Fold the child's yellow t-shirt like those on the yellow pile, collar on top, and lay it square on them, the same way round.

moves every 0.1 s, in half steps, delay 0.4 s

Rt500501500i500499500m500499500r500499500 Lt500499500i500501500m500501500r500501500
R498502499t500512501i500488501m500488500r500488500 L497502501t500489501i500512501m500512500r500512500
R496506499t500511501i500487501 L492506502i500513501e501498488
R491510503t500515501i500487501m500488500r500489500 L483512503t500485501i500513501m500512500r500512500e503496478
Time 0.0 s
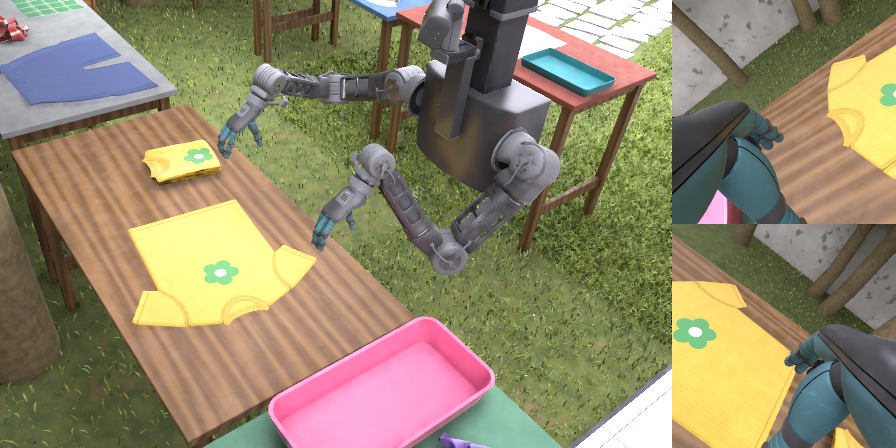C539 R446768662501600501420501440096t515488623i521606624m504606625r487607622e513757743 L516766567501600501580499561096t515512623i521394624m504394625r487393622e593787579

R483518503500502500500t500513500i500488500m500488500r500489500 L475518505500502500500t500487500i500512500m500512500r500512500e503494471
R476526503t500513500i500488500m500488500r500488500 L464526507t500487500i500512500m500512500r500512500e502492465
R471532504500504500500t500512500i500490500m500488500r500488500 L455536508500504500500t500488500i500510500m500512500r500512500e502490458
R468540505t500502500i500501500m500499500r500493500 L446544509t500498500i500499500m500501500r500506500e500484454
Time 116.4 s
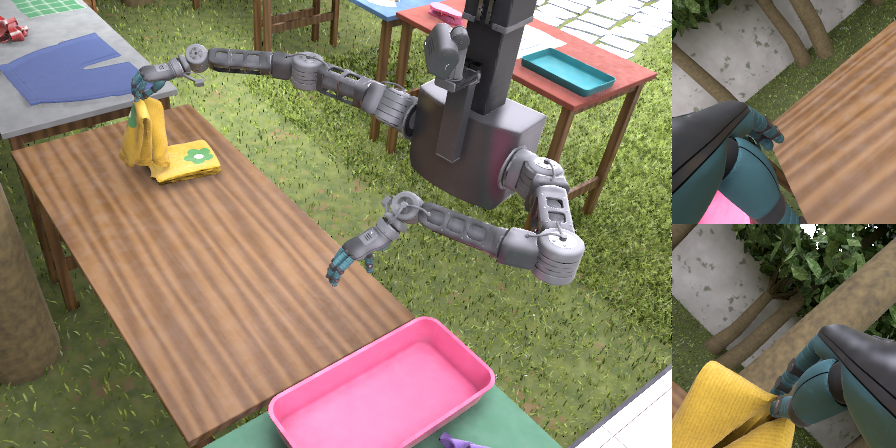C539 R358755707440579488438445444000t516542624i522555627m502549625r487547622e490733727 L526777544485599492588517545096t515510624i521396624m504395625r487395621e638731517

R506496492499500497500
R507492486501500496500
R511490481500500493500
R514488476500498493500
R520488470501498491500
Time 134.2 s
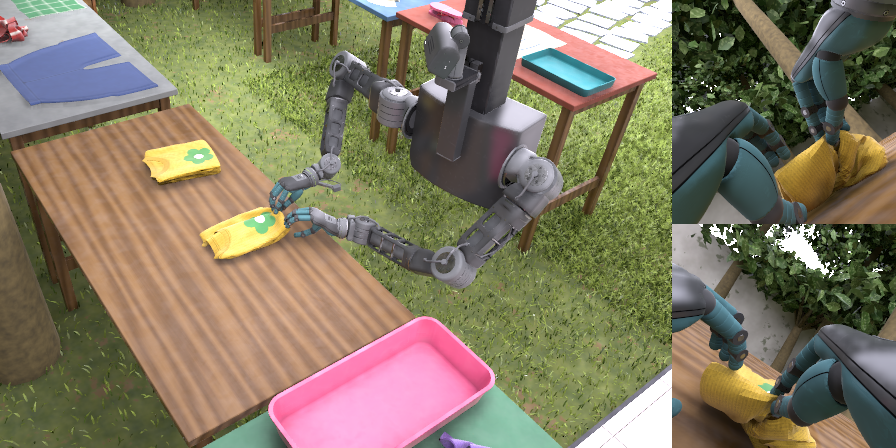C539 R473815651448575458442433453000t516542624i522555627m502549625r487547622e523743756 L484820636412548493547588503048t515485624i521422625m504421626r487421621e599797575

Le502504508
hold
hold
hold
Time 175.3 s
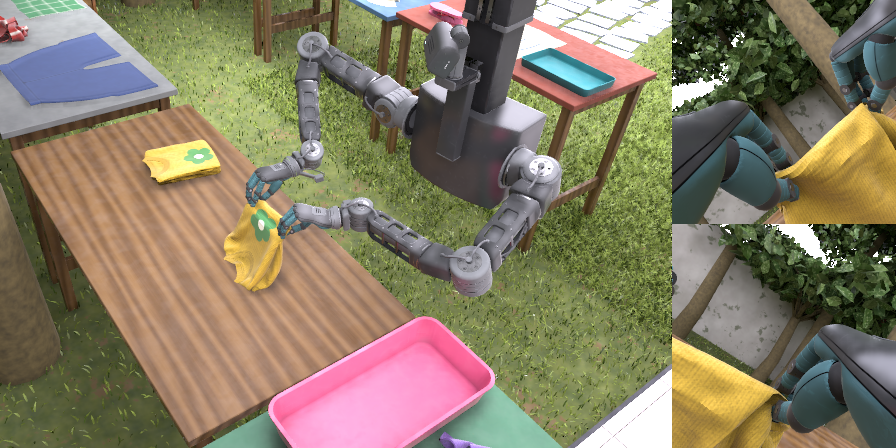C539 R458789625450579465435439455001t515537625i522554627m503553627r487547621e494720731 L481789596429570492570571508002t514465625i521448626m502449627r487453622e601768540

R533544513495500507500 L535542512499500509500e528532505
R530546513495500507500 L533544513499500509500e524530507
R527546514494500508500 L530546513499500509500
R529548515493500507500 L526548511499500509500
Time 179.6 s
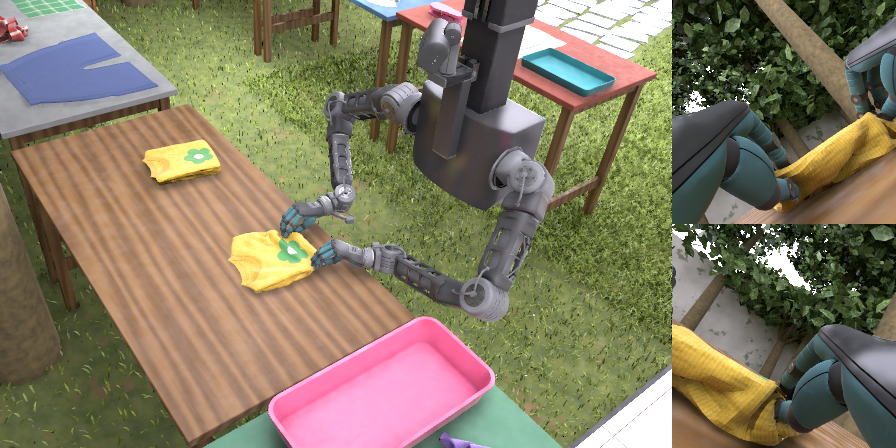C539 R482824632438565456447424463001t515538625i522554627m505553627r487547621e520776746 L504824603416553491553585506001t514465625i521448626m502449627r487453622e614792541

R506500460500490500500 L515500467500490500500 B500500476
R506502460500490500500 L514500469500490500500 B500500477
R505500465500492500500 L514498469500492500500 B500500478
R504500466500492500500 L515498471500492500500e513494487 B500500480
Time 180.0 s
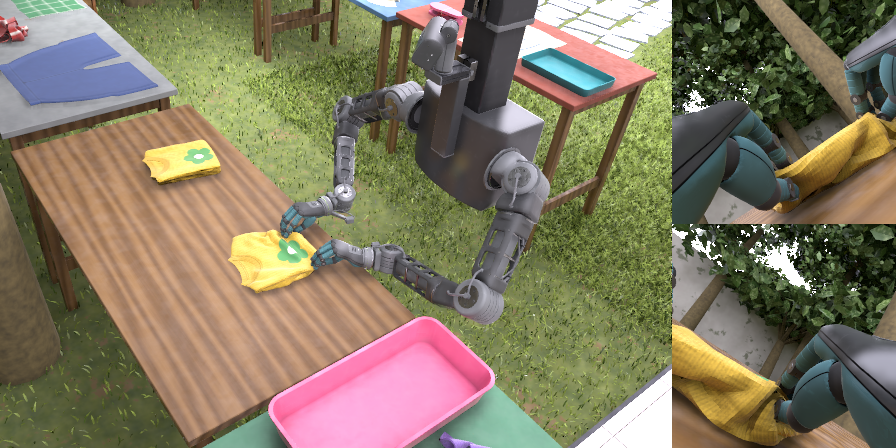C539 R482824632437565456447424463001t515538625i522554627m505553627r487547621e528781749 L505824603416553491553585506001t514465625i521448626m502449627r487453622e610791538

R504500469499492502500 L514500473500492500500e510494490 B500500482
R502500472497494501500 L510500478500494500500 B500500483
R503500475500494500500 L509500480500494500500 B500500485
R502500480 L508500481 B500500487
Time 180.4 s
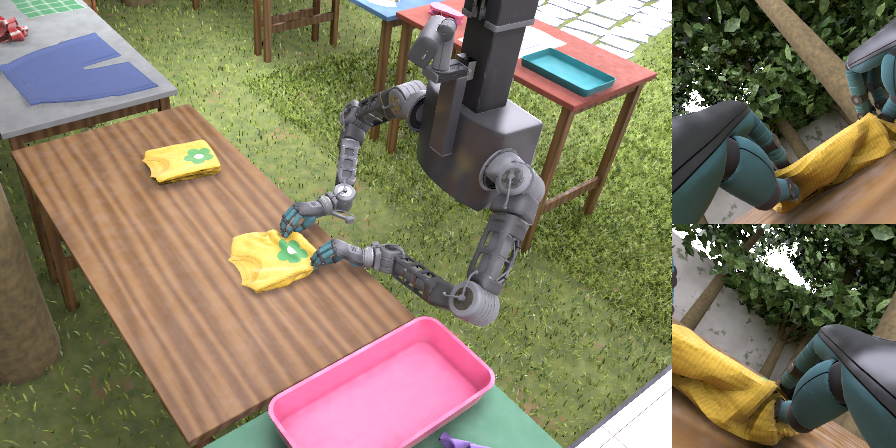C539 R482824632437565456447424463001t515538625i522554627m505553627r487547621e534786750 L504824603416553491553585506001t514465625i521448626m502449627r487453622e606791536

R503500485500496500500 L507500486500496500500 B500500490
R502500487 L505500489499496502500 B500500492
R500500493500498500500e492500494 L505500493 B500500495
R501500496 B500500497
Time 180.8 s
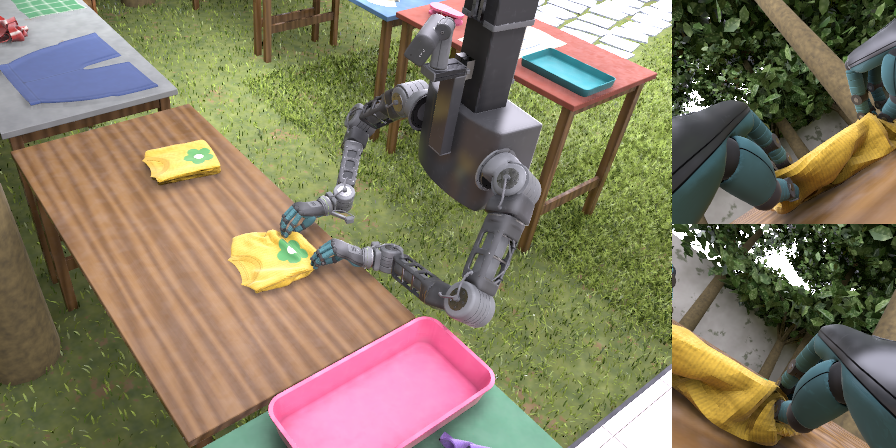C539 R482824632437564456447423463001t515538625i522554627m505553627r487547621e539789750 L504824604416554491553584506001t514465625i521448626m502449627r487453622e603790534

hold
hold
hold
hold
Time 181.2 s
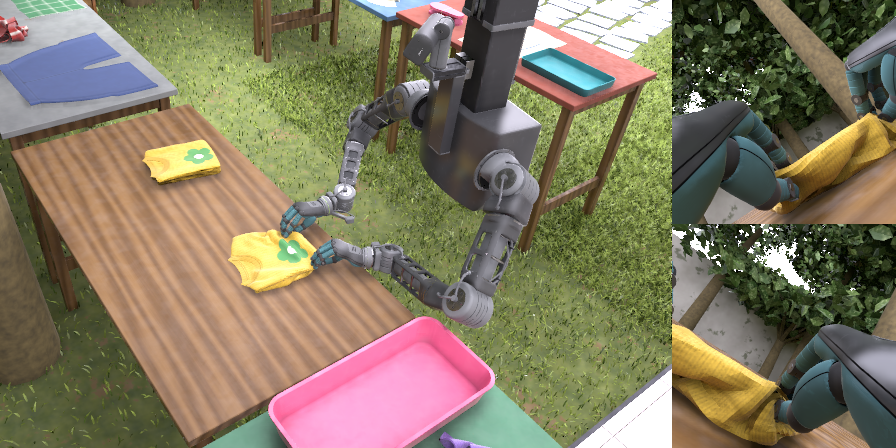C539 R482824632437564456447423463001t515538625i522554627m505553627r487547621e541790750 L505824604416553491553585505001t514465625i521448626m502449627r487453622e602790534

R500500500
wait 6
R498496499 L498496499501500498500
R497488498501500498500 L498488499501500496500
R495478497502500497500 L495476497500500493500
R492466497503500495500 L493468495501498488500
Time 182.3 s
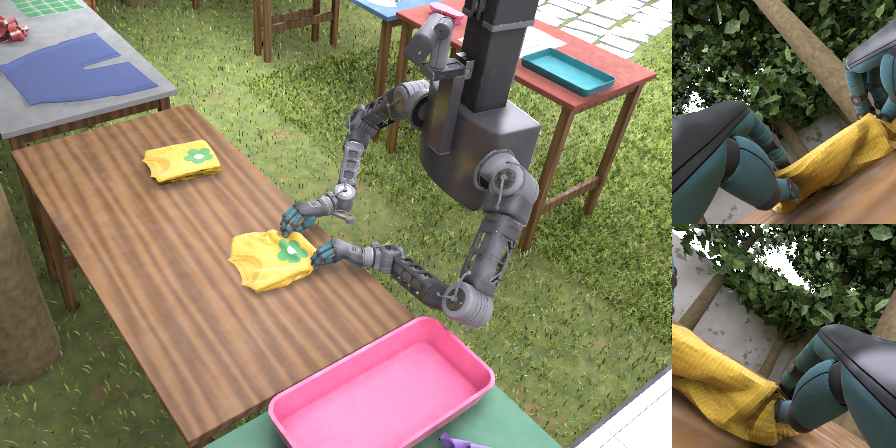C539 R482824632437564456447424463001t515538625i522554627m505553627r487547621e540790750 L504824604416553491553585505001t514465625i521448626m502449627r487453622e602790534

R488454496505500493500 L487456494503498485500
R485446494506500492500 L485446494502498482500
R483440493506500492500 L483440493502498480500e481468482
R485438494507500490500 L485438494502498480500e475466483
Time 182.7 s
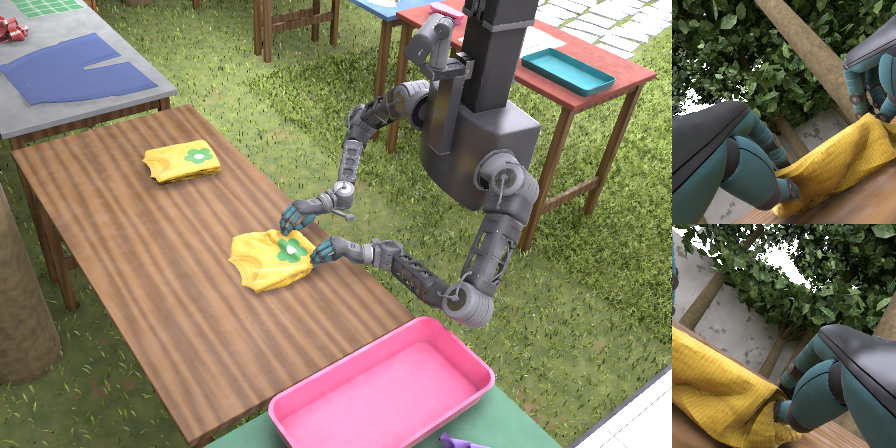C539 R482821632438566457446425462001t515538625i522554627m505553627r487547621e540789750 L504821603418556491556583506001t514465625i521448626m502449627r487453622e601789533

R482438495509500487500 L483438496503498478500e473464486
R478438497513500485500 L481438496503500478500e471464490
R477438499514500483500 L477438499503500478500e466462493
R476438500514500480500 L476440500503500475500e461462497
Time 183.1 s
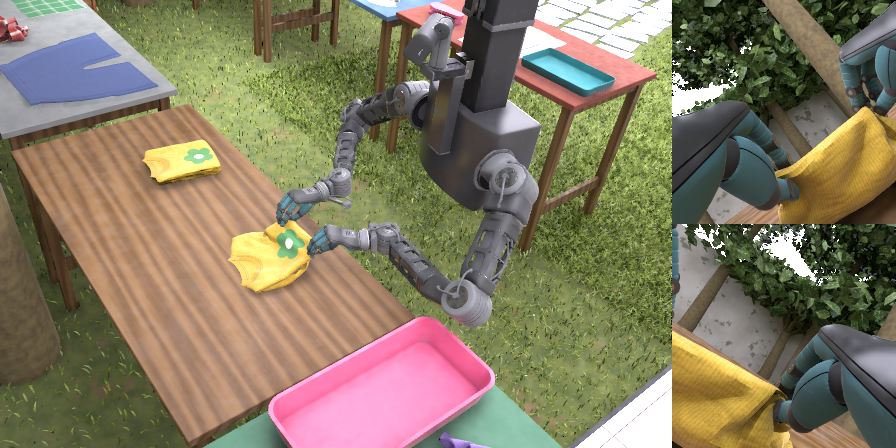C539 R479811631442570459442429460001t515538625i522554627m505553627r487547621e535785751 L501812602425565491565576508001t514465625i521448626m502449627r487453622e599785530

R476438503514500480500 L478440504503500475500e457462502
R477438506514500480500 L478440507503500475500e455462505
R480438511514500480500 L482440509503500478500e454462510
R484438513514500480500 L485440514503500478500e452458513
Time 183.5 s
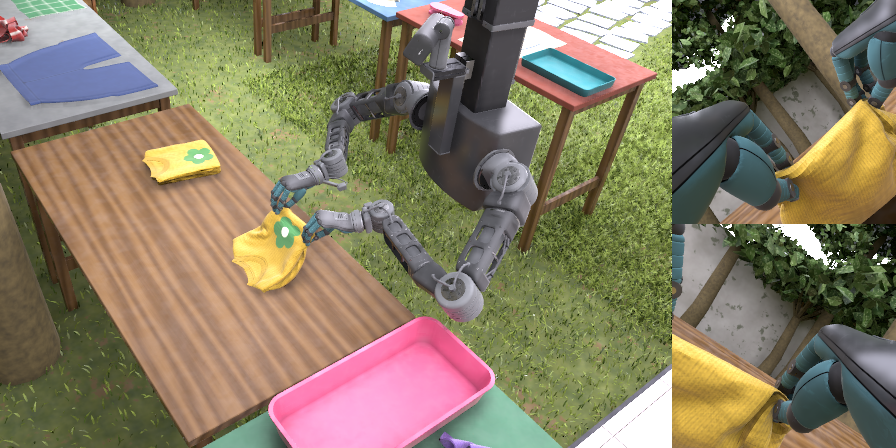C539 R475798630451580466434440454001t516537625i522554627m505553627r487547621e526779750 L497798602437577492577563510001t514465625i521448626m502449627r487453622e593777527

R485438519514500480500 L488440521504500476500
R488440521514500480500 L490438522503500475500
R492440522514500480500 L494440520501500477500
R499444519514502480500 L500444517501500477500
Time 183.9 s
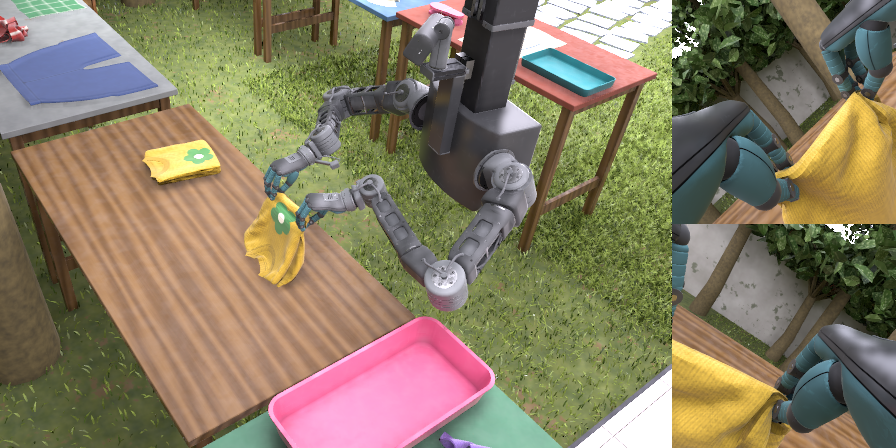C539 R471785632463589474427455449001t516537625i522553627m505553627r487547621e518771747 L493786603451587494586549511001t515465625i521448626m502449627r487453622e584770529

R510448517512502482500 L511450515503498478500
R519454515511500484500 L521454515502500480500
R521462515510500485500 L526462515502500482500
R523470513509502487500 L524470511502500487500
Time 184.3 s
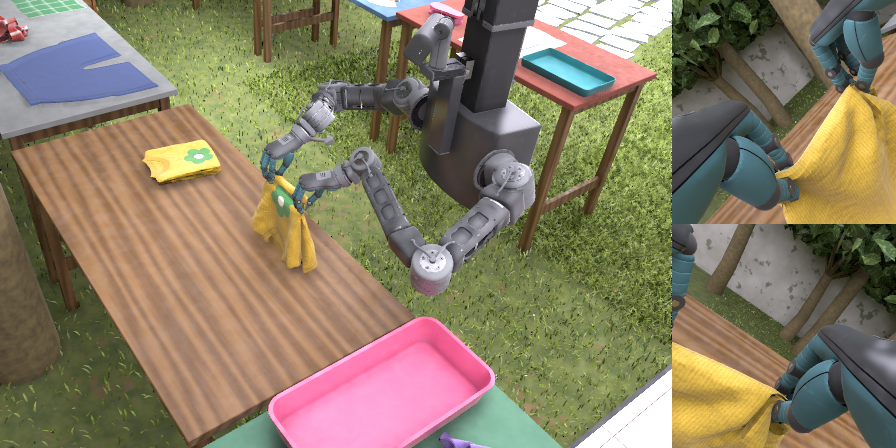C539 R470773636476596483422471445001t515537625i522553626m505552627r487547621e512764745 L492774608466594496593534511001t515465625i521448626m502449627r487453622e574762533

R518482510506502492500 L519480508501500491500e491480503
R511488505503500495500e495488497 L512488504499500494500e494486501
Le497492501
R499498502501502498500 L502500501
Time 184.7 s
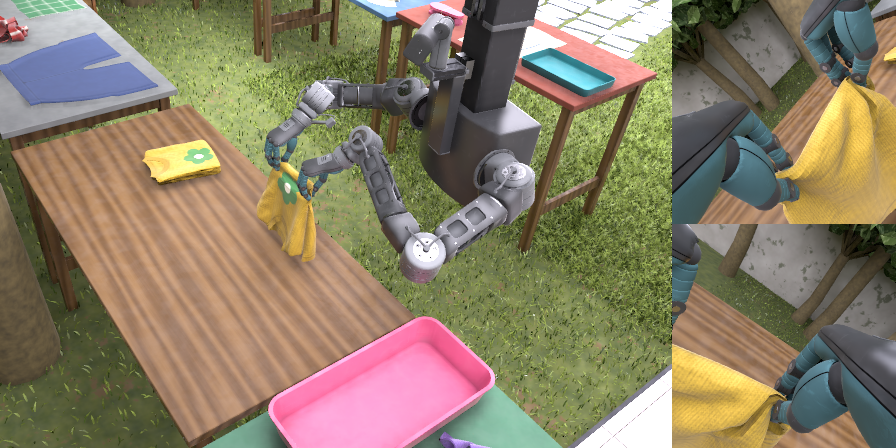C539 R475764639487599490420484443001t515537625i522553626m505552627r487547621e508760741 L497765611479598498597521512001t515465625i521448626m502449627r487453622e568756537

hold
R497502501
hold
hold
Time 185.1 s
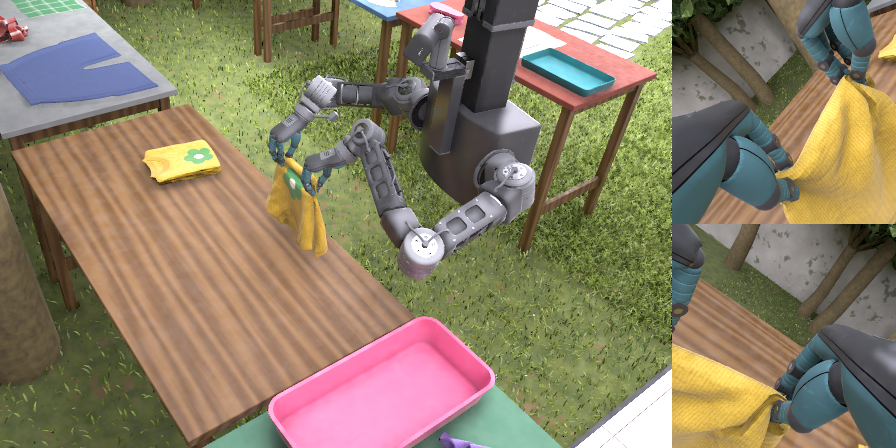C539 R477762640490599493419487442001t515537625i522553626m505552627r487547621e507758740 L499763612483598498598518512001t515465625i521448626m502449627r487453622e567753538

hold
hold
hold
hold
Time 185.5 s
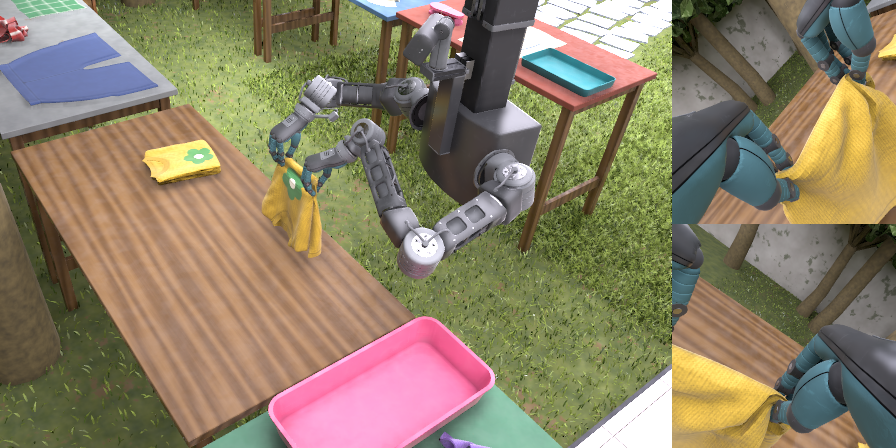C539 R477762640490599493419488442001t515537625i522553626m505552627r487547621e506758740 L499763612483598498598518512001t515465625i521448626m502449627r487453622e567753538

hold
hold
hold
hold
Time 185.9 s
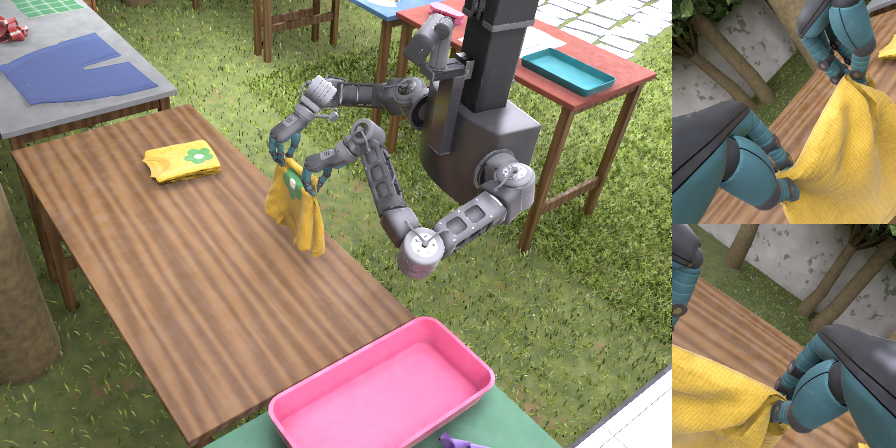C539 R477762640490599493419488442001t515537625i522553626m505552627r487547621e506758740 L499763612483598498598518512001t515465625i521448626m502449627r487453622e567753538

hold
hold
hold
hold
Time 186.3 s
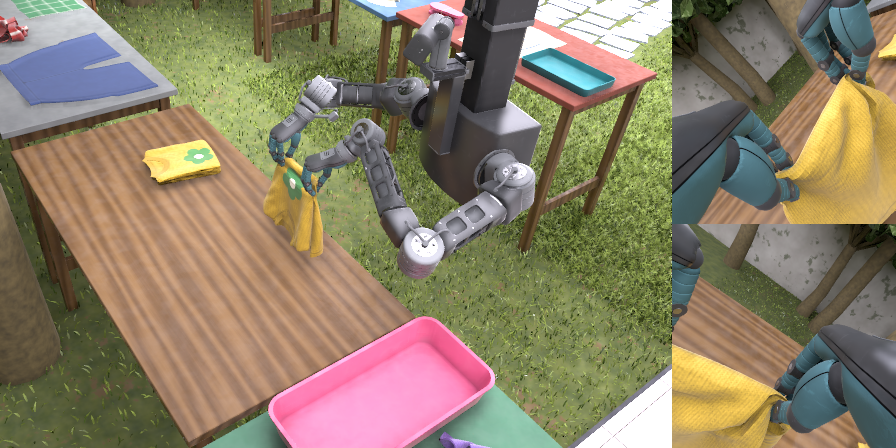C539 R477762640490599493419488442001t515537625i522553626m505552627r487547621e506758740 L499763612483598498598518512001t515465625i521448626m502449627r487453622e567753538

hold
hold
hold
R501504503501502498500 L503502499502500497500
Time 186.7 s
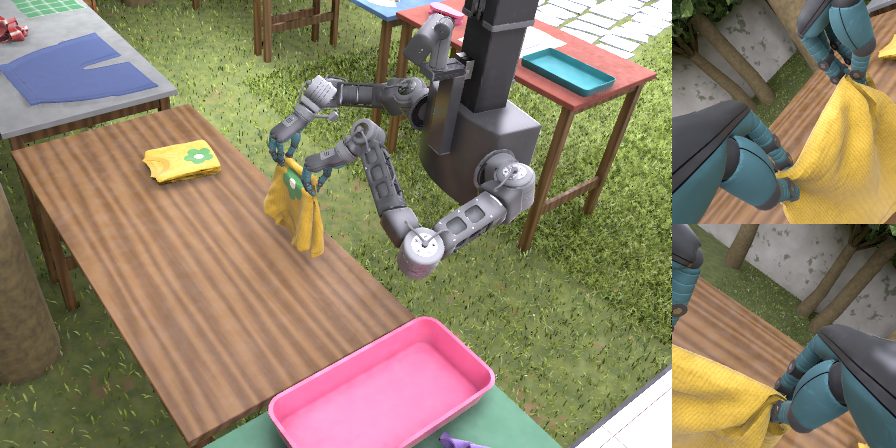C539 R477762640490599493419488442001t515537625i522553626m505552627r487547621e506758740 L499763612483598498598518512001t515465625i521448626m502449627r487453622e567753538

R504506505503502495500 L508504503502500494500
R512508508507500490500 L513508509501498488500
R516512511510500485500 L518512512501498481500
R521518515514502480500 L524516514503500475500
R523526516516502477500 L526524515505500472500e490494510
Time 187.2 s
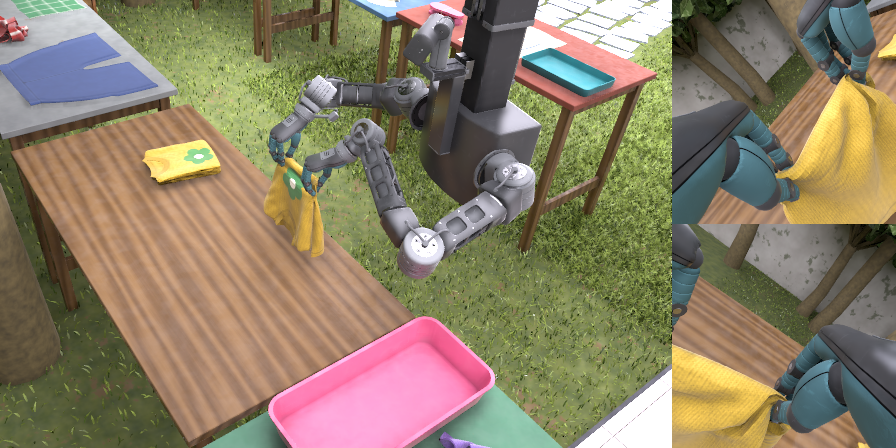C539 R478762641490599493419488442001t515537625i522553626m505552627r487547621e506758740 L499763612483599498598517512001t515465625i521448626m502449627r487453622e567753538

R524532511517502475500 L524532511505500472500e496482499
R520538506516502477500 L520536506504500473500e499478494
R512542501512502482500 L516540499501500477500e502484494
R502544497510502485500 L506542495502498482500e506498492
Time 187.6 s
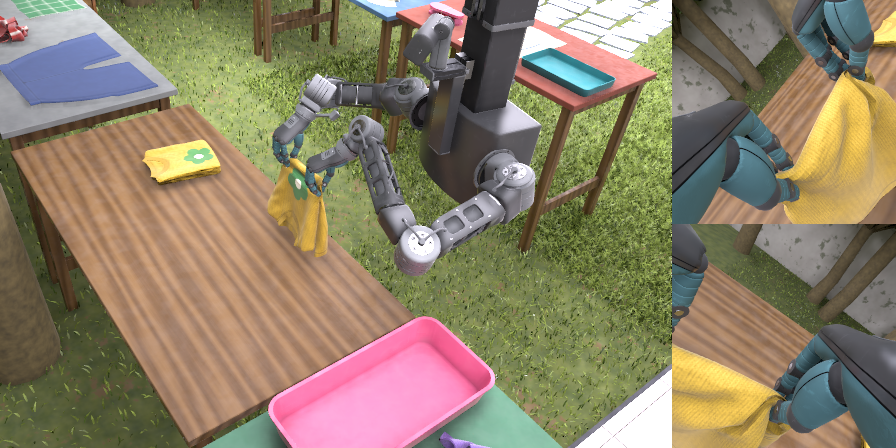C539 R482764643500600500419500442001t515537625i522553626m505552627r487547621e506758739 L503765615495600499599505512001t515465625i521448626m502449627r487453622e565754541

R489540488508502488500 L493540485501498488500e507508493
R477536477 L478536475501500491500e508510491
R466530472502502497500 L470530470
R462528471 L467528467499500497500
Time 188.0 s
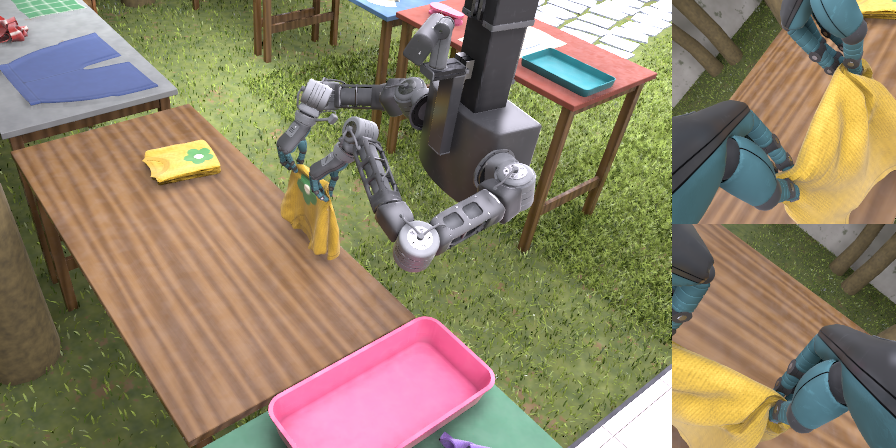C539 R487771645515598510420518443001t515537625i522553626m505552626r487547621e505759736 L508771617513599502598486512001t515465625i521448626m502450626r487453622e564750541

R462524471501502498500 L466526469
R465524473 L467524470
R465524473 L467522470
R463522472 L467522470500500500500
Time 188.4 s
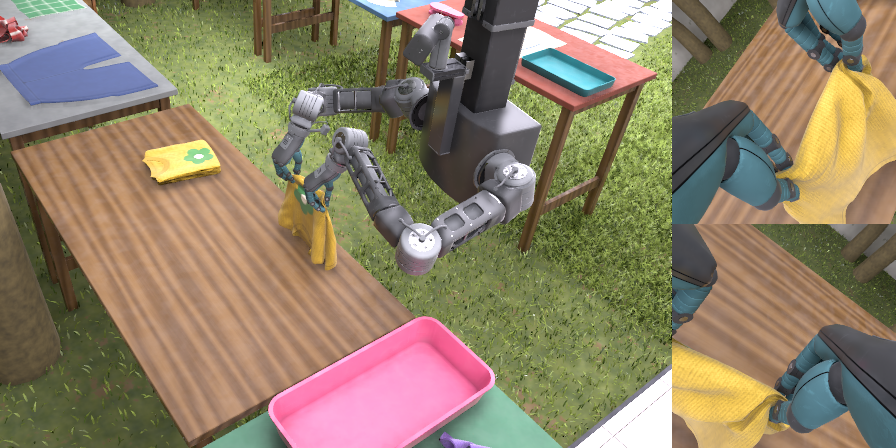C539 R484778641521597514421525444001t515537625i522553626m505552626r487547621e503762731 L505778613520598503597480512001t515465625i521448625m502450626r487453622e565752539

R460520473 L466520469
R460516473 L466518469
R465514476 L468514473
R472512481 L474512477
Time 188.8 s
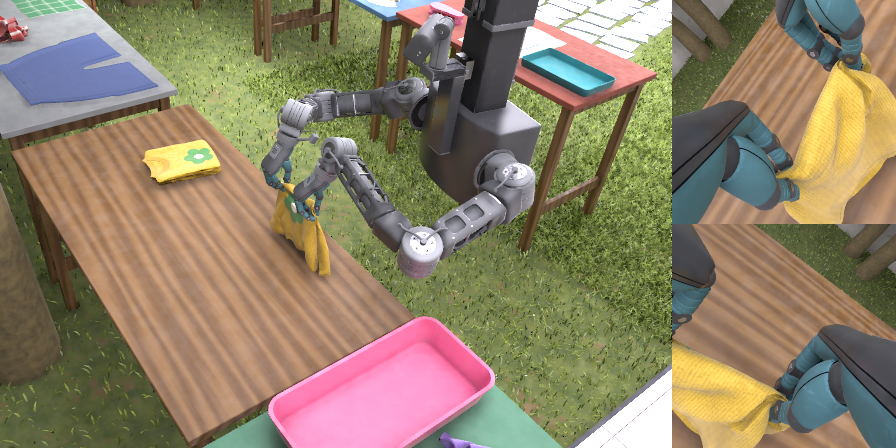C539 R477782636522597515421526444001t515537625i522553626m505552626r487547621e501764725 L499782608521598502597479512001t515465625i521448625m502450626r487453622e566753538

R480510486 L482508483
R486506493 L489506488
R491504496
L498504496
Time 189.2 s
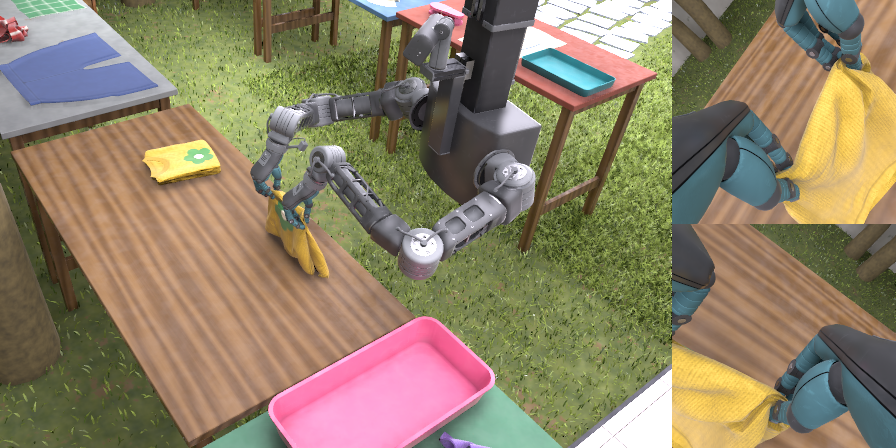C539 R470785630522597515421526444001t515537625i522553626m505552626r487547621e500765719 L492785602521598503597479512001t515465625i521448625m502450626r487453622e567754538

hold
hold
hold
R491506499 L495506494
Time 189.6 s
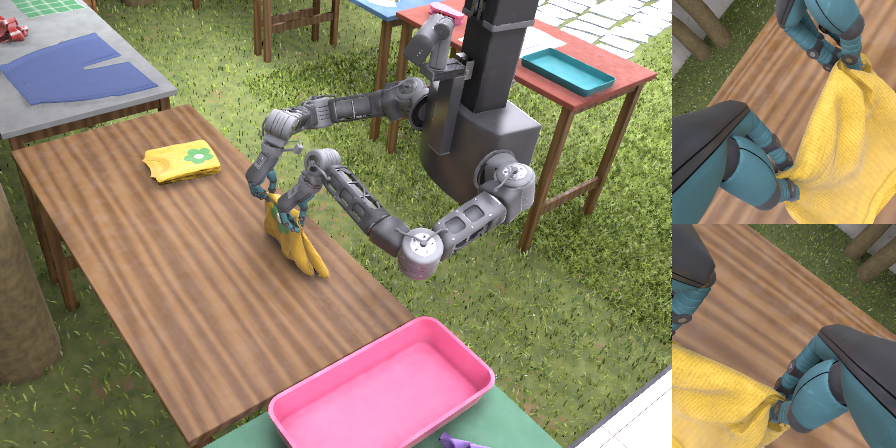C539 R468786628522597515421526444001t515537625i522553626m505552626r487547621e499765717 L489786600521598503597479512001t515465625i521448625m502450626r487453622e567754538

R486510493 L488510489
R474518485 L478518480
R465526476503502499500 L468526473499500497500
R457534471 L461534466
R453538465501500498500 L456538462499500497500e494502508
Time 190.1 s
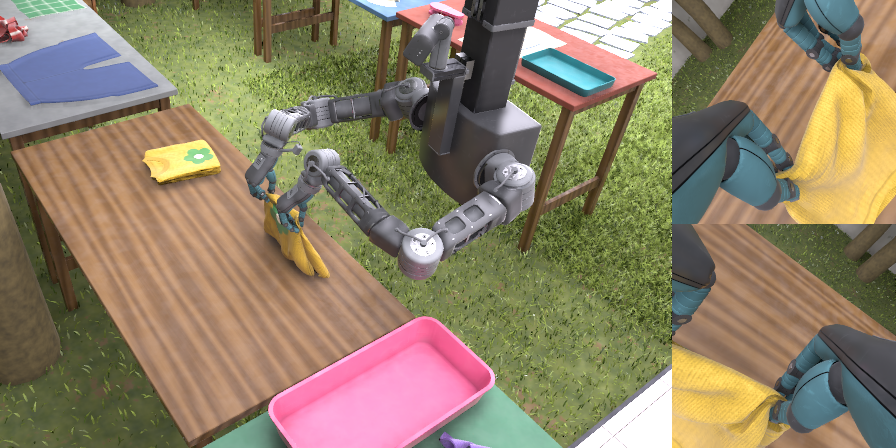C539 R467786628522597515421526444001t515537625i522553626m505552626r487547621e499765717 L489786600521598503597479512001t515465625i521448625m502450626r487453622e567754538

R451542466501500498500 L456540462e493502510
R452544467 L456542462499498497500e490502515
R454546468503502499500 L457544463
R454548471504502498500 L457546463499500497500
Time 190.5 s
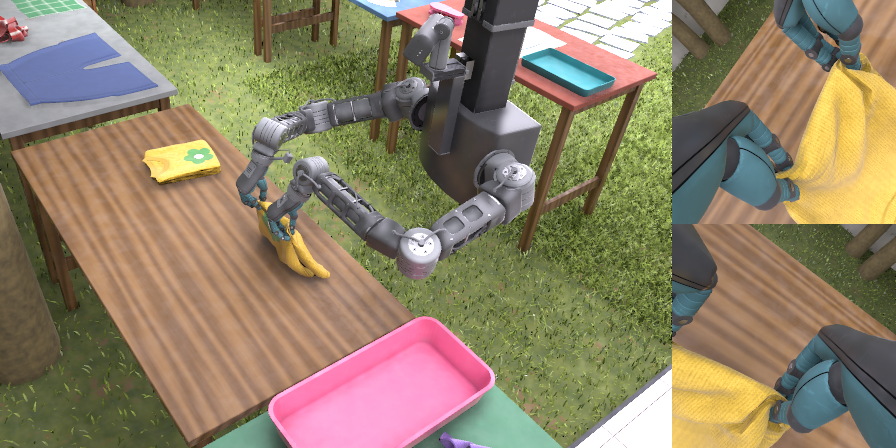C539 R460791623522596516422527444001t515537625i522553626m505552626r487547621e498766711 L482791595522597503597478512001t515465625i521448625m502450626r487453622e566755540

R457552471504502498500 L459550464501500496500
R459554472502502497500 L461552466501500496500
R460554473502502497500 L461554468499500494500
R459556474505502496500 L464556468499500494500
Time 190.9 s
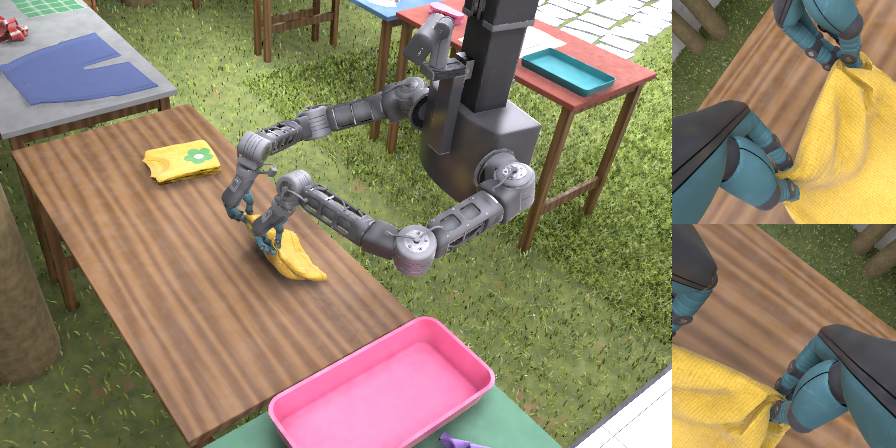C539 R451799616524596517422530444001t515537625i522553626m505552626r487547621e498766702 L473799588524597503596475512001t515465625i521448625m502450626r487453622e564755543

R461558476505502496500 L464556468499500494500
R464558475505502496500 L464556468499500494500
R466556479504502498500 L467552470499500494500
R471548482504500498500 L473546476
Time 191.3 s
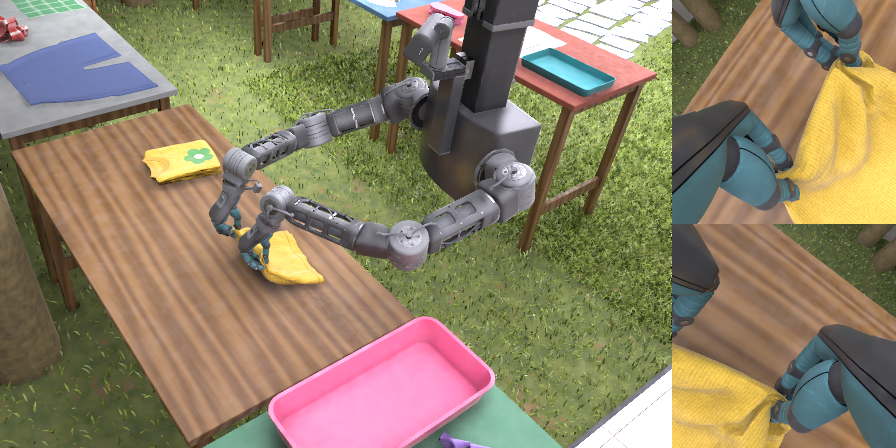C539 R444808610528594519423533445001t515537625i522553626m505552626r487547621e498766692 L465809583529596504595471512001t515465625i521448625m502450626r487453622e561757549

R479536488 L482534480499498497500e479486549
R487526494503502499500 L489522485e485484536
R491516499 L494510488
L497506493497500501500
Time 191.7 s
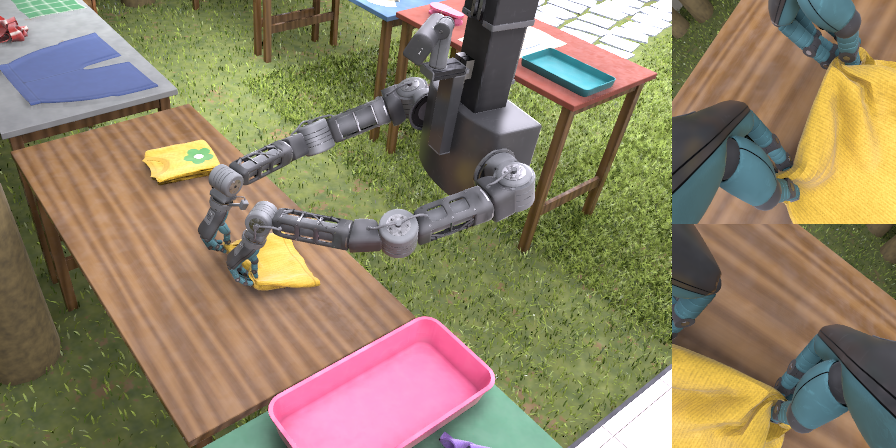C539 R437819605531593521425538446001t515537625i522553626m505552626r487547621e499764678 L459820578533594505594467511001t515465625i521448625m502450626r487453622e555757560

hold
hold
hold
hold
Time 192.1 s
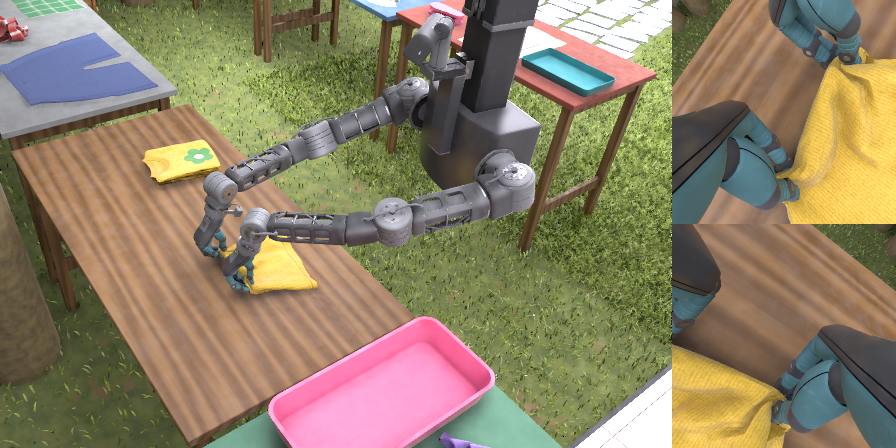C539 R435822603532592522425539447001t515537625i522553626m505552626r487547621e501761670 L457823576534594506593466512001t515465625i521448625m502450626r487453622e552755568

hold
Rt506543476i496474486m500485492 Lt506455475i497524487m503515491
R498504503501500503500t503529486i498486493m499495495r499508501 L500502493498500503500t504469486i498512494m502505496r499492501
R496504502498500503500t501502497i499509500m499512499r499517501 L497502493t501496497i499491500m501488499r499483501
R497504501497500505500t500484500i499520500m499518500r500527502 L497502493497500505500t500514499i500480500m501474501r499476500e504498483
R496502502497502505500t500479500i498521499m501516499r500520500 L496502495498500506500t500519499i501480499m501478499r500483499e504496481
R496502499497502508500t499479501i499517499m500515500r501512499 L496500495498500506500t500520501i501481499r501490499e506500480
